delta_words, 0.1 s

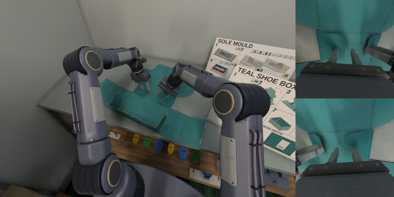R 87 597 515, -31 93 18, 82 36 -46, 40. L -13 595 570, 31 93 -18, 82 -36 -45, 40. Base. Head 23 50. Camera 630, 0 77 63, 100 0 0

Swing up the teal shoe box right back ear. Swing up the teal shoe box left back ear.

R right 1 up 1 L up 1 open 1 B500500500 E500500
